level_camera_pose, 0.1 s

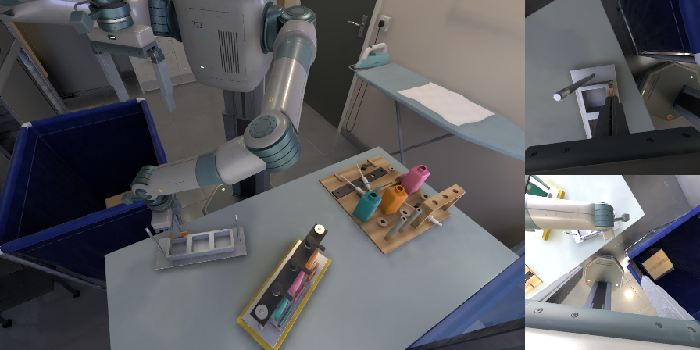R -289 318 539, 0 100 0, -95 0 30, 128. L -278 721 393, 1 100 1, -18 0 98, 3. Base. Camera 789, 1 74 67, 100 -1 0
R428579385500600500405500530128 L430680348501600501482500598003 B500500500

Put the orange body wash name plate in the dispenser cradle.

L431681348501600500482500598000
